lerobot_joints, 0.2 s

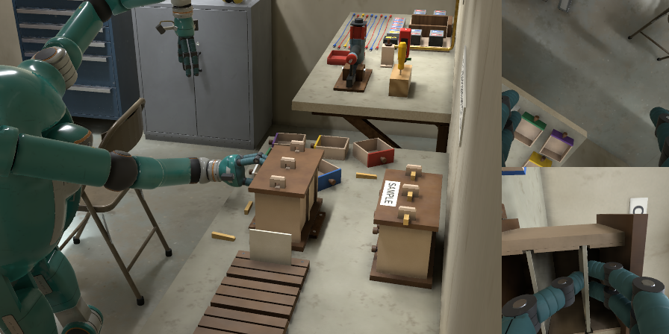R joints 82 -8 -90 43 -19 -84 113, 642 109 110, 98 -19 11, -11 2 99, 0, tips 0 -8 144, 12 7 146, -12 7 146. L joints 109 108 -81 103 111 -103 -46, 352 465 285, 1 0 -100, -41 91 0, 126, tips 0 75 145, 12 -74 147, -12 -74 147. Torso joints 479. Base. Camera 763 -1442 885, -10 89 -44, 99 11 -2
{"right_j1.pos": 82.4, "right_j2.pos": -7.9, "right_j3.pos": -90.2, "right_j4.pos": 42.6, "right_j5.pos": -18.7, "right_j6.pos": -84.1, "right_j7.pos": 113.2, "right_grip.pos": 0, "right_thumb_x.pos": 0.0, "right_thumb_y.pos": -7.6, "right_thumb_z.pos": 144.4, "right_index_x.pos": 11.5, "right_index_y.pos": 7.3, "right_index_z.pos": 145.9, "right_middle_x.pos": -11.5, "right_middle_y.pos": 7.2, "right_middle_z.pos": 146.0, "left_j1.pos": 109.4, "left_j2.pos": 107.8, "left_j3.pos": -81.5, "left_j4.pos": 102.9, "left_j5.pos": 111.1, "left_j6.pos": -103.0, "left_j7.pos": -45.5, "left_grip.pos": 100, "left_thumb_x.pos": 0.0, "left_thumb_y.pos": 75.1, "left_thumb_z.pos": 145.5, "left_index_x.pos": 11.5, "left_index_y.pos": -74.0, "left_index_z.pos": 146.6, "left_middle_x.pos": -11.5, "left_middle_y.pos": -74.0, "left_middle_z.pos": 146.6, "t1.pos": 478.9, "forward.pos": 0.0, "left.pos": 0.0, "turn_left.pos": 0.0}

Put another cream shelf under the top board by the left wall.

{"right_j1.pos": 81.1, "right_j2.pos": -11.8, "right_j3.pos": -92.7, "right_j4.pos": 34.1, "right_j5.pos": -22.4, "right_j6.pos": -82.5, "right_j7.pos": 117.5, "right_grip.pos": 0, "right_thumb_x.pos": 0.0, "right_thumb_y.pos": -8.6, "right_thumb_z.pos": 144.4, "right_index_x.pos": 11.5, "right_index_y.pos": 8.3, "right_index_z.pos": 145.9, "right_middle_x.pos": -11.5, "right_middle_y.pos": 8.2, "right_middle_z.pos": 146.0, "left_j1.pos": 109.3, "left_j2.pos": 107.8, "left_j3.pos": -81.5, "left_j4.pos": 102.8, "left_j5.pos": 111.1, "left_j6.pos": -103.0, "left_j7.pos": -45.6, "left_grip.pos": 100, "left_thumb_x.pos": 0.0, "left_thumb_y.pos": 75.1, "left_thumb_z.pos": 145.4, "left_index_x.pos": 11.5, "left_index_y.pos": -74.0, "left_index_z.pos": 146.6, "left_middle_x.pos": -11.5, "left_middle_y.pos": -74.0, "left_middle_z.pos": 146.6, "t1.pos": 478.9, "forward.pos": 0.0, "left.pos": 0.1, "turn_left.pos": 0.0}
